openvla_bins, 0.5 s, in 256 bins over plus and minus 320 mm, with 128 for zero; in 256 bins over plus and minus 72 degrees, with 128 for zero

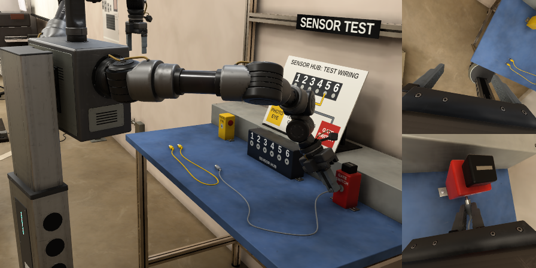R 402 163 1325, 49 87 4, 43 -20 -88, 13. L -290 -381 1959, -2 95 31, 65 25 -72, 110. Base. Camera 1478, 2 -95 -31

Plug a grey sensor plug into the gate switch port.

133 128 130 128 128 128 0 128 128 128 128 128 128 255 128 128 128
